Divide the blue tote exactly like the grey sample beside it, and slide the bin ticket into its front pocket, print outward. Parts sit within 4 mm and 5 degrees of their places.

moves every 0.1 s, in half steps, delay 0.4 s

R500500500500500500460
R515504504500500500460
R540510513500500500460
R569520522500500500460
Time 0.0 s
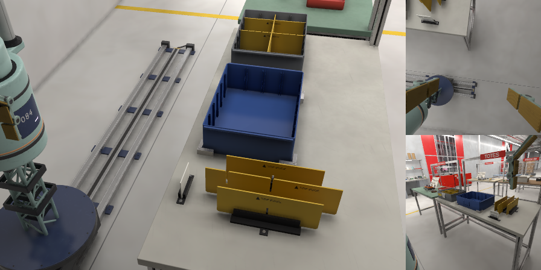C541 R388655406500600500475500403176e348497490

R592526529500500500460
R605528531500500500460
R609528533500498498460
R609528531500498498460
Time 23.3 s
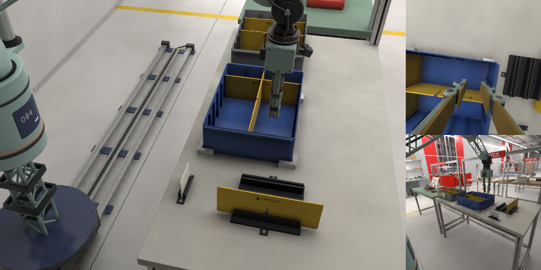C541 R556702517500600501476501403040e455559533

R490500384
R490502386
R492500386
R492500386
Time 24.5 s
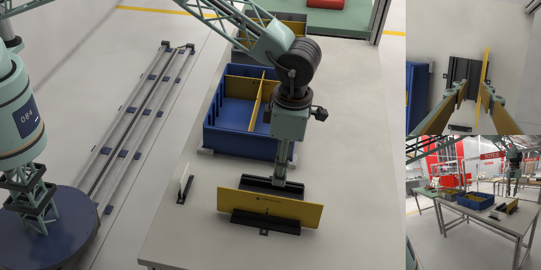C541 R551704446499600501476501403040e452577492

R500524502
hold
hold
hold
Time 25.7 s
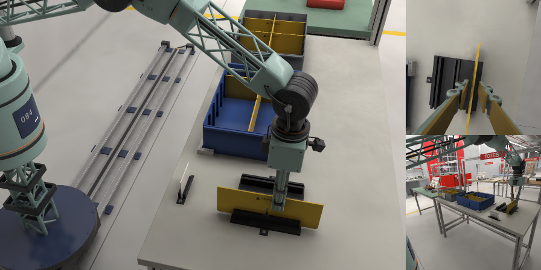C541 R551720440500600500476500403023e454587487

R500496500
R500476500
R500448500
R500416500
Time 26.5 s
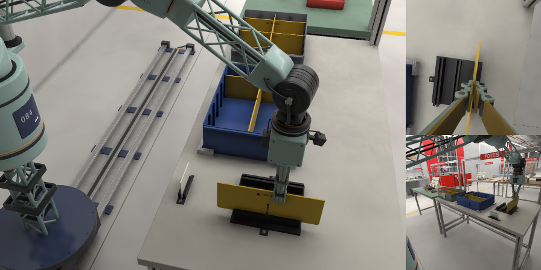C541 R551714440500600500476500403003e453584488

R505436574
R506466598
R505486608
R504498612
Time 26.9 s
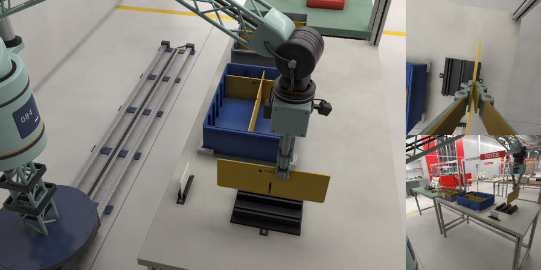C541 R551691442501600500476500403003e449572490

R504498610
R503498608
R505498610502500502500
R505498610
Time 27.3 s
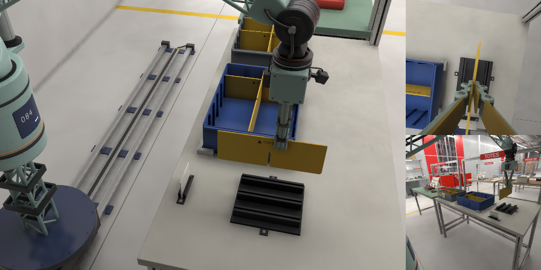C541 R551685462500600499476499403003e448561502

R504498610
R504500610
R505498610
R504500610
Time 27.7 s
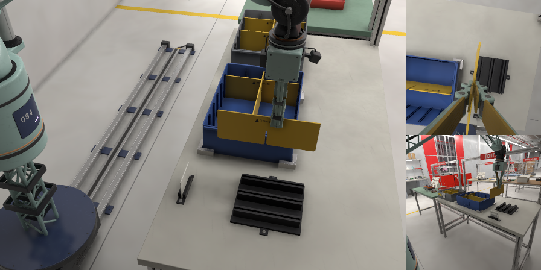C541 R552685485500600499475499403003e448554515

R503500608
R503498608500500502500
R505498610
R505498610
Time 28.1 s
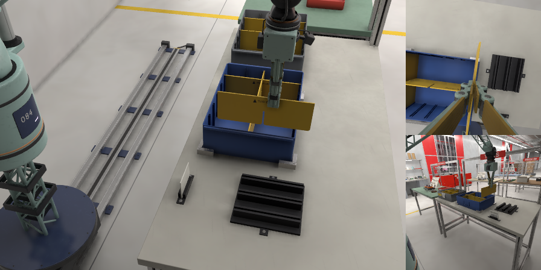C541 R553685508500600498475498403003e448550528

R505502608
R502506600
R503514586
R501522560
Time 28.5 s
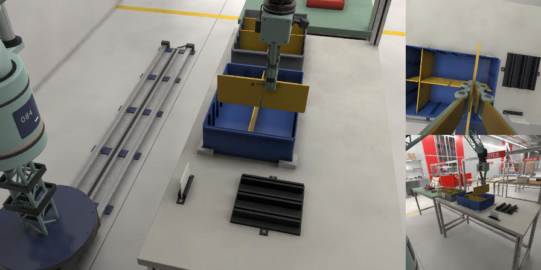C541 R553685531499600498475498403003e448548541

R502524532
R501518512
R500506502
hold
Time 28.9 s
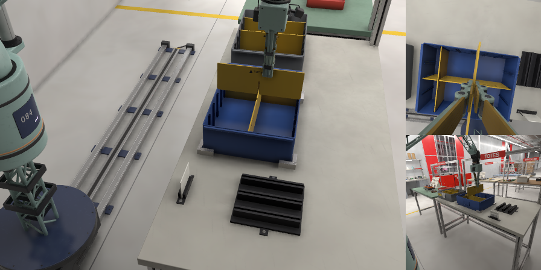C541 R554687551499600497475497403003e449548553

hold
R498506500
R498514500502500500500
R500524500
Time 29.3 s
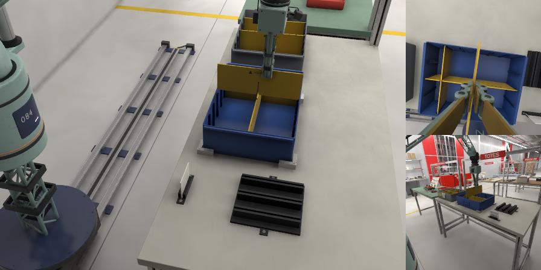C541 R554690554499600499475498403003e451550555

R500528500
R500532500
R500532500500500498500
R500542500
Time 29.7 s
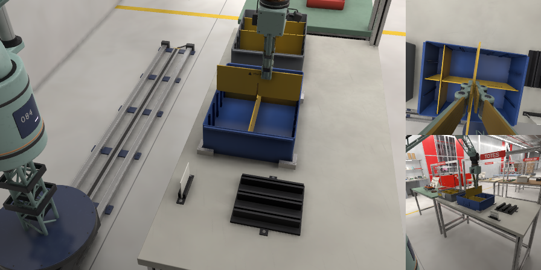C541 R553692554499600499475499403003e451550555

R498552500
R500560500
R500560500
R500560500
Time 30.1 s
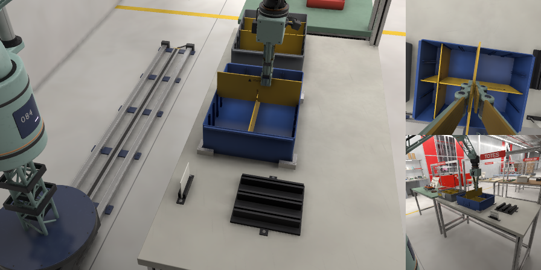C541 R554699554500600500475500403003e453553554

R500560500
R500552500
R500538500
R498520500
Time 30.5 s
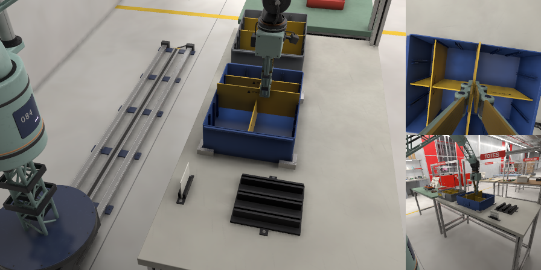C541 R554711554500600500475500403003e456559554

hold
hold
hold
hold
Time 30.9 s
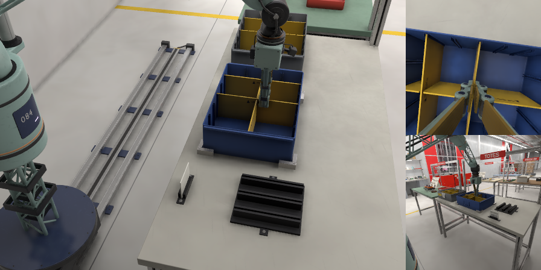C541 R553721554500600500475500403003e460565554

R500502500
R500504500
hold
hold
R500504500500500502534
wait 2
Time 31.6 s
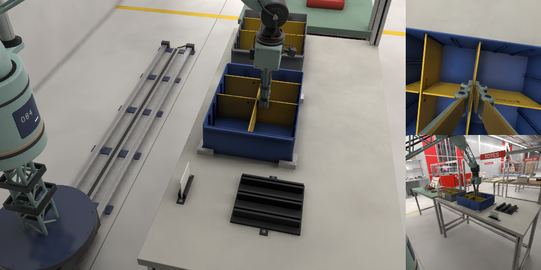C541 R554721554500600500475500403003e460565554

hold
hold
hold
R500486500
